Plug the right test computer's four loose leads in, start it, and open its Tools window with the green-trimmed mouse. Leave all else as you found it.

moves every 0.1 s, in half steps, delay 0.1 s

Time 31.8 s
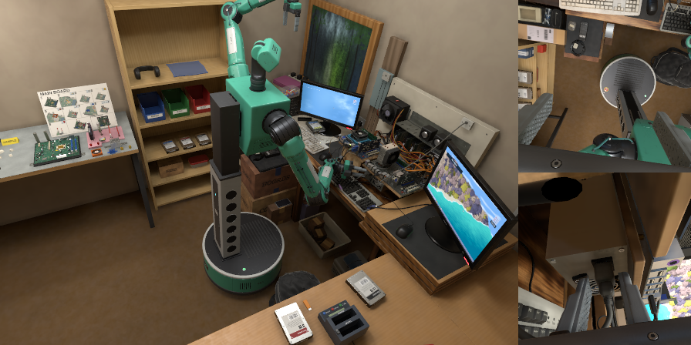C540 R672798611597500476500400500030e586779539 L548627713499600499543500410110e467614723

R450488482517500506500
R453486475525500509500
R464482470532500512500
R472482469536502512500
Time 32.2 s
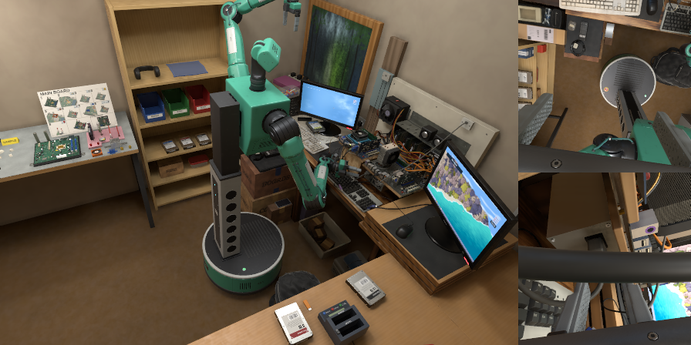C540 R662795607597509477506401486033e581781532 L548627713499600499543500410110e466614723

R478484470536502512500
R486486467536500514500
R496484464536500514500
R502484462534502512500
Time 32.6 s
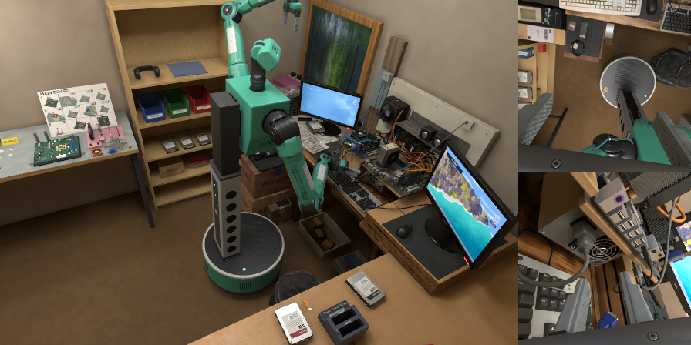C540 R659792601595525481516410460033e576781524 L548627713499600499543500410110e467614723

R506486463534502512500e495488458
R510486465536500514500
R512486464536500514500
R512486464534500514500
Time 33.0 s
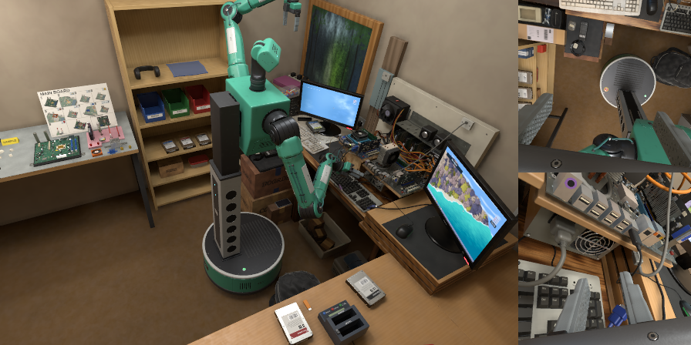C540 R661789593592538489524425439033e575778515 L548627712499600499543500410110e467614723

R512486464534500512500
R512486466536502512500
R510486467536502514500
R510484467534500514500
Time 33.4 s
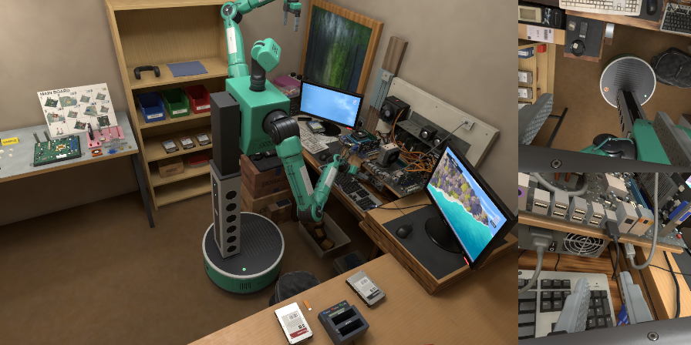C540 R663787586588548499529446421033e572775506 L548627712499600499543500410110e467614723

R510484467534500512500e497472454
R512484466536500512500
R510484467536500514500
R510482467534500514500
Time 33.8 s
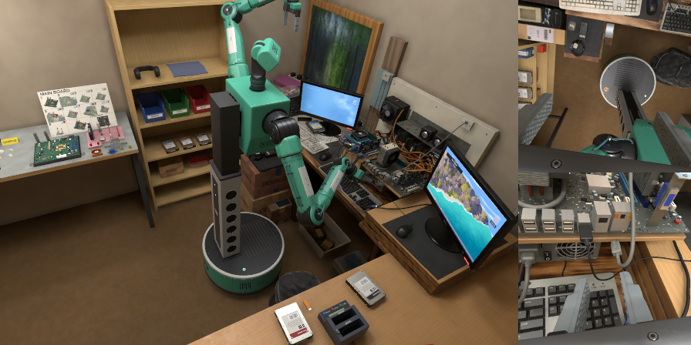C540 R666784579583555513534471411033e571770496 L548627712499600499543500410110e467614723

R512482466534500514500
R514486468534500514500
R519492476534502512500
R525504491534502512500
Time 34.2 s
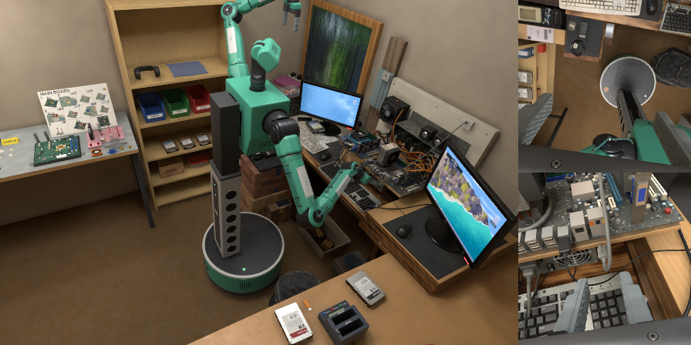C540 R669781572576558527535498406033e569763487 L548627712499600499543500410110e467614723

R529514507529500511500
R532520514521500508500
R522518514513500505500
R509508507
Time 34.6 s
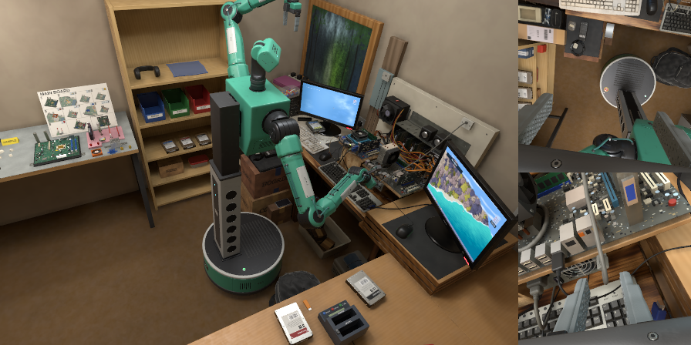C540 R676784574573557538534518408033e570763487 L549627712499600499543500410110e467614723

hold
hold
hold
hold
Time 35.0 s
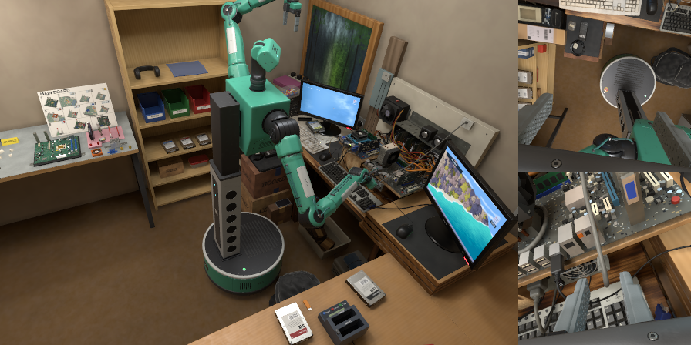C540 R676785574572557539534519408033e570764488 L548627712499600500543500410110e467614723

hold
R498498502
hold
hold
